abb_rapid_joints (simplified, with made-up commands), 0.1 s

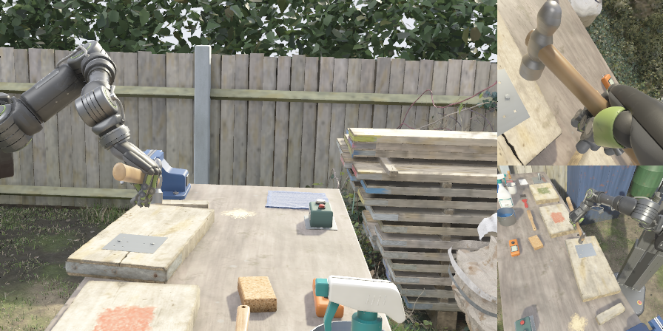R joints 128 10 -97 114 -93 68 81, 179 -553 170, -19 -5 -98, 80 -59 -12, 0, tips 16 62 105, 25 66 113, 5 40 109, -11 54 109, -28 56 99. Torso joints 789. Camera -514 -1638 537, 66 72 -22, 74 -67 3
MoveAbsJ [128.5,10.4,-97.0,113.9,-93.2,67.7,80.9], v10, fine, tool0;
g_MoveTo 0.0;
Set_thumb [16.3,62.2,104.8];
Set_index [24.6,65.6,113.2];
Set_middle [5.1,40.2,108.9];
Set_ring [-11.3,54.3,109.0];
Set_little [-27.7,55.6,98.5];
Set_torso [788.9];

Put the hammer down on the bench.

MoveAbsJ [127.4,6.8,-92.2,114.6,-86.9,63.7,83.5], v200, fine, tool0;
Set_thumb [22.5,84.3,87.0];
Set_index [22.7,48.6,108.2];
Set_middle [5.1,40.4,109.2];
Set_ring [-11.3,54.6,109.4];
Set_little [-27.5,54.8,98.6];
